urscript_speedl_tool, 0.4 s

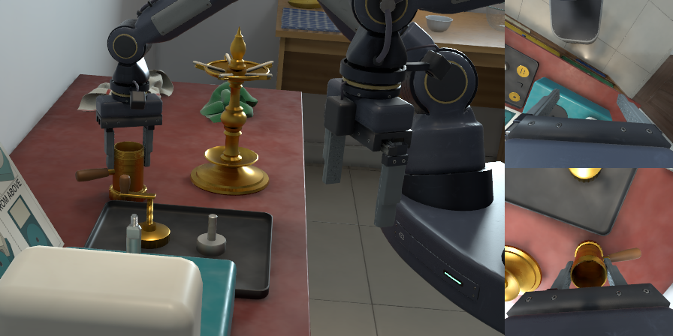R -188 582 1437, 0 100 0, -93 0 -37, 56. L 145 375 873, 0 100 0, 39 0 -92, 110. Base. Camera 656, 3 37 93, 100 -7 0

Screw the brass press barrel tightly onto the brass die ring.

speedl(in_tool([0.001, 0.000, 0.004, 0.00, 0.00, 1.99]), a=5) # right
rq_move(147) # right
speedl(in_tool([0.000, 0.000, 0.000, 0.00, 0.00, 0.00]), a=5) # left
rq_move(0) # left
set_base([0.000, 0.000, 0.000])
